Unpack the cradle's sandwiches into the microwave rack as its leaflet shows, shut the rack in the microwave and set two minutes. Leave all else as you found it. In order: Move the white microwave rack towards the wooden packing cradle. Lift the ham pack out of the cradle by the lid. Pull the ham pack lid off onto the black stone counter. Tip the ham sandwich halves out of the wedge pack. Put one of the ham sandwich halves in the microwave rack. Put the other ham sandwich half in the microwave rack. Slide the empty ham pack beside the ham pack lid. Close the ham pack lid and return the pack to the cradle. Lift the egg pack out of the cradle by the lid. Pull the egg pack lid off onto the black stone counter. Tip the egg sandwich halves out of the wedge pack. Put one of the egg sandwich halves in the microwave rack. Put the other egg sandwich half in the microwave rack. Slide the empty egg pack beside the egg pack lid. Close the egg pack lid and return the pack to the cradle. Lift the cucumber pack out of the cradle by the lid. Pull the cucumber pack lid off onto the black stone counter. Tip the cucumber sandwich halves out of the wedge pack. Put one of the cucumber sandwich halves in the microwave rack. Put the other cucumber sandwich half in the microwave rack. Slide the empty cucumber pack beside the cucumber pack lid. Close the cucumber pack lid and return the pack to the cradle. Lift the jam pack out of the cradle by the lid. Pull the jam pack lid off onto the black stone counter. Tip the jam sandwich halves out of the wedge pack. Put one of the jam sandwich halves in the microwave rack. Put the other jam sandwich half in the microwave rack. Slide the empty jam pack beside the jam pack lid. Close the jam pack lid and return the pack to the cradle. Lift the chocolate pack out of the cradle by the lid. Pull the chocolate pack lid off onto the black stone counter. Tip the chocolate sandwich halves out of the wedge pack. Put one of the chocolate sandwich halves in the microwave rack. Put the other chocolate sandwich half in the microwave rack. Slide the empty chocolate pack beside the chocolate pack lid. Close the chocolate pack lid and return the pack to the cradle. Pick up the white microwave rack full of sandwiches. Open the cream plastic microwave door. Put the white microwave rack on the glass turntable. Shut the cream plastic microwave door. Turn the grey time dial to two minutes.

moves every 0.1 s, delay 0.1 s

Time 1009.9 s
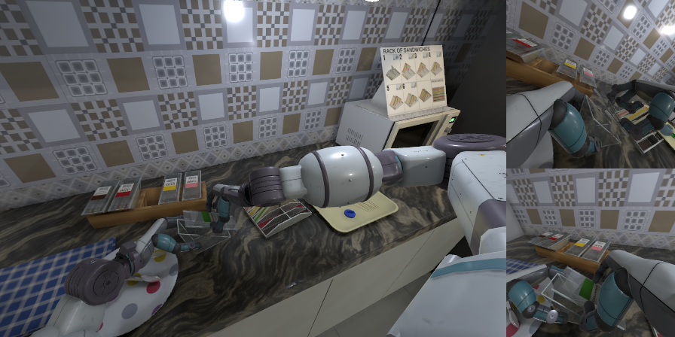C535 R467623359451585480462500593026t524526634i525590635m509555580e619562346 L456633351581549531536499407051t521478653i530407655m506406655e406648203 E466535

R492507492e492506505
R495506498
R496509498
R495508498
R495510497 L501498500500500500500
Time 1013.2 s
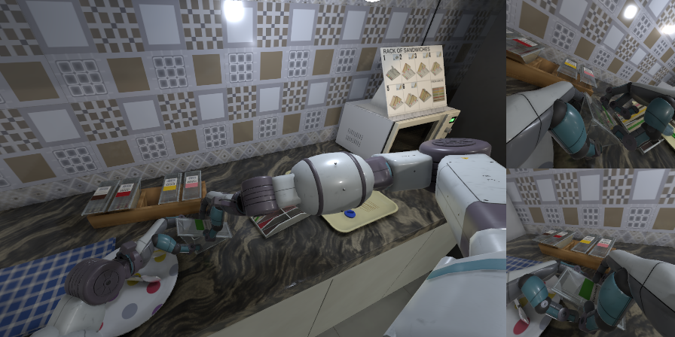C535 R464626355451585480463500593026t524526634i525589635m509555580e615566348 L456633351581550531536499407067t521486654i530398655m505398655e406648203 E466535

Lm500493500
Li500497500m500497500
hold
Lm500501500
L494497498
L485491494
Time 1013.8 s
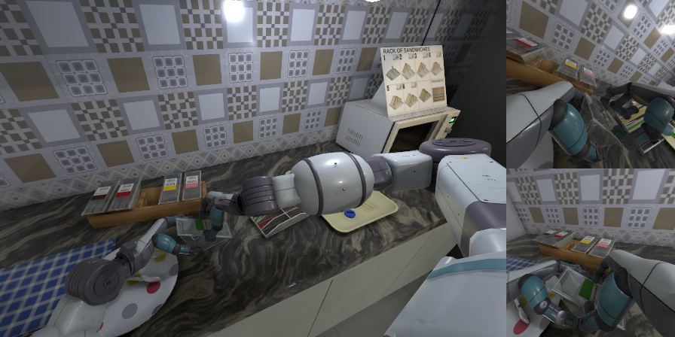C535 R464626355451585480463500593026t524526634i525589635m509555580e615566348 L456633351581550531536499407082t521493653i530391655m505390655e406648203 E466535

L472483490
L461476485
L456471482
L455469482501500498500
R501494501 L456468482502500496500
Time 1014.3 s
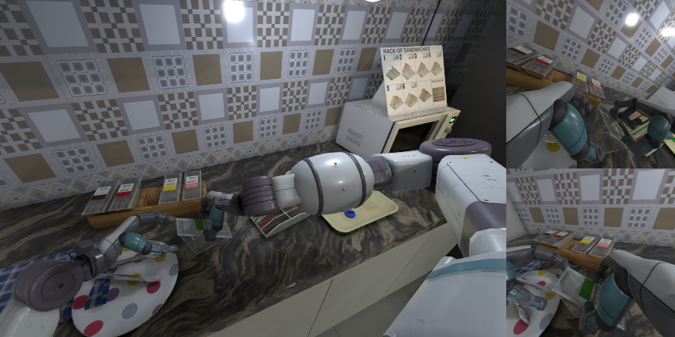C535 R464626355451585480463500593026t524526634i525589635m509555580e615566348 L439622345581550531536499407082t521493653i530391655m505391655e396642198 E466535

R505483502 L457467481502500494500
R508469504 L458466481503500494500
R509459506500499500500e512478496 L459466481503500493500
R504456510501496499500e508476499 L460466481503499493500
R496457516503491498500 L459466481503499493500
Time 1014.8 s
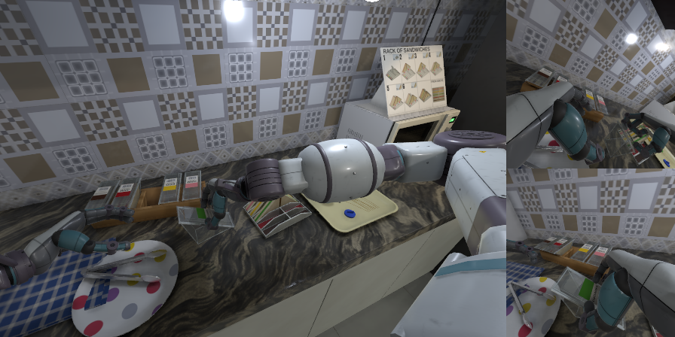C535 R466612357451585480462500593026t524526634i525589635m509555580e618560347 L417605335585540534537499407082t521493653i530391655m505391655e385634190 E466535

R486464520505486497500 L463470484503500494500
R478473522506483497500 L471478489502500495500
R474481523507482497500 L482486493501500496500
R473484523507481497500 L491492496501500498500
R473484522507481497500 L496496498
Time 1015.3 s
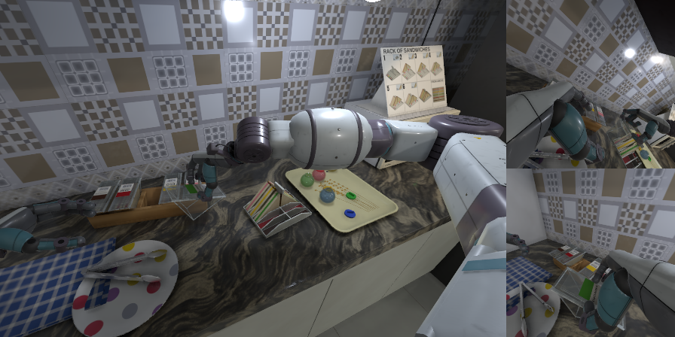C535 R458598367462589477439494579026t524526634i525589635m509555580e613553351 L403592329588531536538499407082t521493653i530391655m505391655e380630184 E466535

R473484522507482497500
R473486521507482497500e466491516
R471489520507482497500
R470493518507482497500
R469496516507482497500
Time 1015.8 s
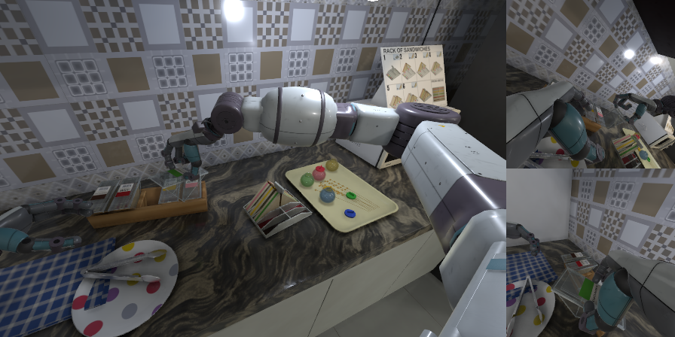C535 R444591378475594477416491554026t524526634i525589635m509555580e596550360 L402592328588531536538500407082t521493653i530391655m505391655e380629184 E466535

R468499515508482497500
R467501514508482497500
R466503514508483497500e453500510
R465503514507483497500e451499508
R465504513507482496500e450500506
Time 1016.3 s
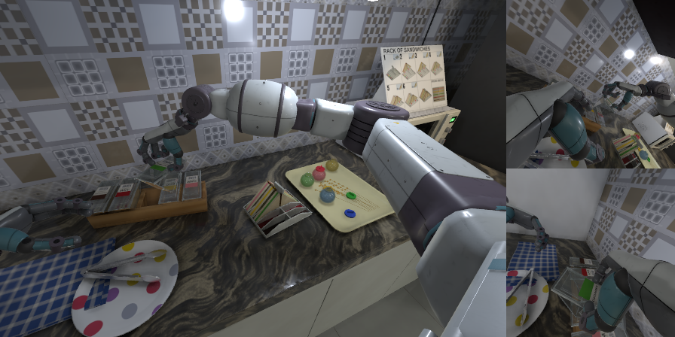C535 R428591385487598483403491523026t524526634i525589635m509555580e574550366 L402592328588531536538500407082t521493653i530391655m505391655e380629184 E466535

R466504513507482497500e448501504
R466505513508482497500
R466502513508482497500
R470503510507484497500
R477503508505488497500
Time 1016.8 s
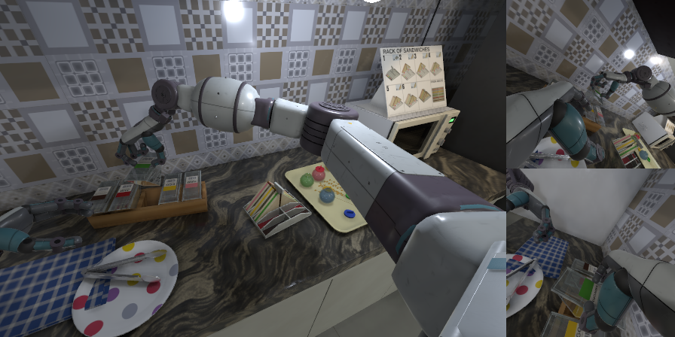C535 R411593393497600493401497490026t524526634i525589635m509555580e547551368 L402592329588531536538500407082t521493653i530391655m505391655e380629184 E466535

R486501506504493498500
R493500503502496499500
R498500502
hold
R500500501501500500500
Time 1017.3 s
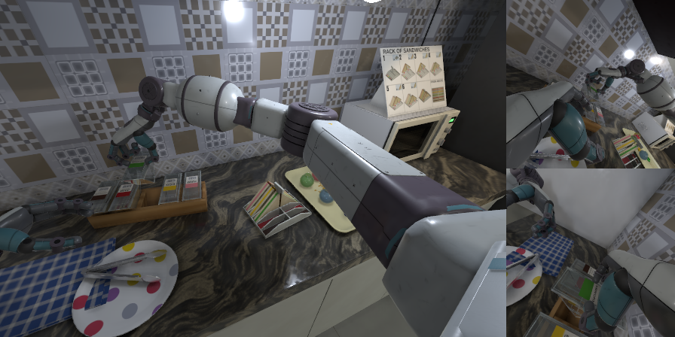C535 R406594395500600497402500480026t524526634i525589635m509555580e535551367 L402592329588531536538500407082t521493653i530391655m505391655e380630184 E466535

hold
hold
R500500500
R500502500
R500510500
R500520500
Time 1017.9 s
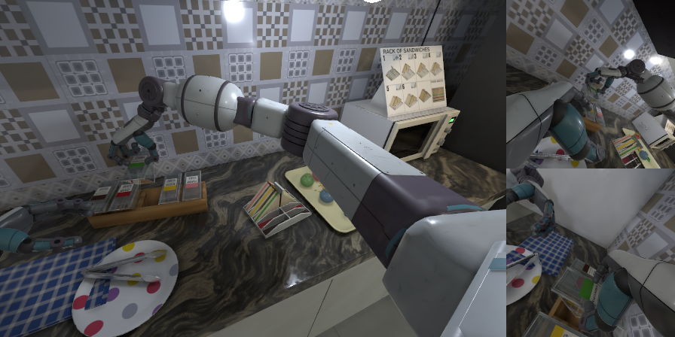C535 R405594395500600497402500480026t524526634i525589635m509555580e535551367 L402592329588531536538500407082t521493653i530391655m505391655e380630184 E466535

R500531500e500513500
R500535500499499500500e500515499
R500532500e500514499
R500525500
R500525499
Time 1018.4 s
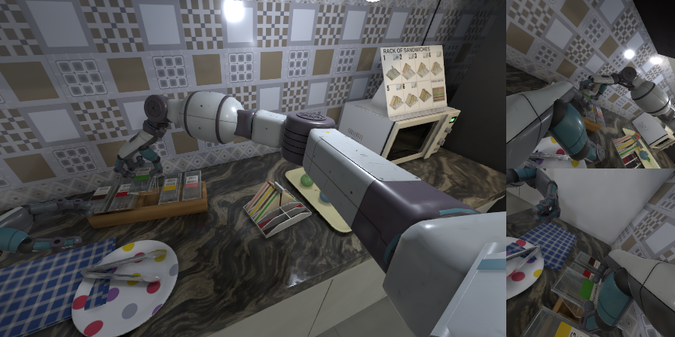C535 R406608395501600496402500479026t524526634i525589635m509555580e535557366 L402592328588531536538500407082t521493653i530391655m505391655e380629184 E466535

R500527499
R500524500
R500518500
R500512500
R500510500
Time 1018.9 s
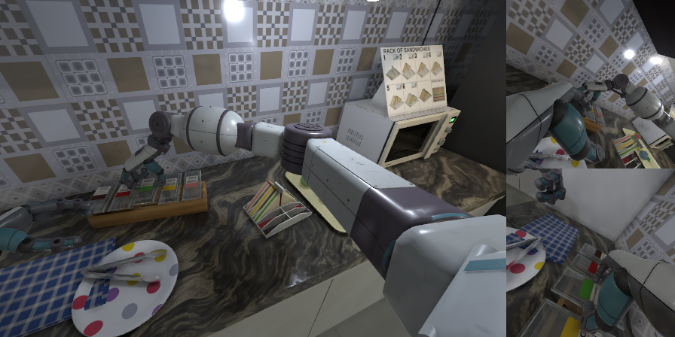C535 R406620395501600496402500479026t524526634i525589635m509555580e535564365 L402592328588531536538500407082t521493653i530391655m505391655e380629184 E466535

R500506500
hold
hold
hold
Rt501511497i502489496
Rt499500500i500499500
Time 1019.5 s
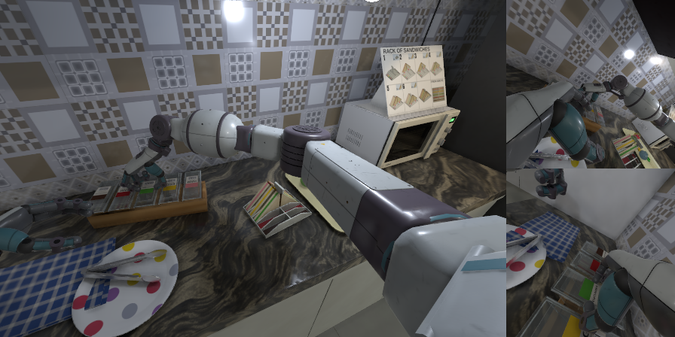C535 R405622395501600497402500479026t524526634i525589635m509555580e534565365 L402592329588531536538500407082t521493653i530391655m505391655e380629184 E466535

Rt500499500i500501500
hold
Rt500498500i500501500
hold
R501497500t500498500i500501500e502495501
